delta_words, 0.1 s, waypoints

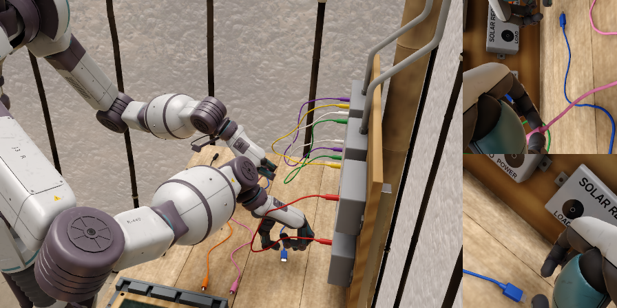R 142 828 879, 6 99 -10, 99 -7 -13, 15, tips 24 34 133, 26 83 135, 9 55 93. L 117 772 1157, 60 72 36, -52 1 86, 0, tips 24 -44 133, 27 -70 136, 9 -56 78. Base. Camera 872, 0 52 85, 100 0 0

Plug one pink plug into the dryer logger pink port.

R near 1 tipaway 0t500499500i500500500m500500500 L right 7 up 21 near 16 tipaway 8 cw 12 tipleft 13 open 1t502488494i502512493m500500500 B500500499
